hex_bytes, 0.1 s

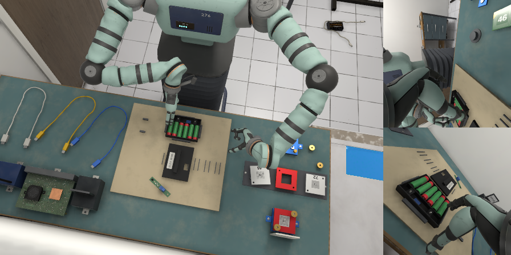R -56 1140 514, -4 100 6, -18 5 -98, 81, tips 13 -11 103, 18 88 104, 4 90 105. L 177 1101 380, -67 74 6, -17 -7 -98, 50, tips 12 3 105, 12 -82 105, 6 -37 62. Base. Camera 1200, 2 93 37, 100 -2 0

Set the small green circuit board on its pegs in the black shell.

7EF8177F87C57AC7F9000800800800800800800800800800800800800800800800604800800800800800800800800800800800800
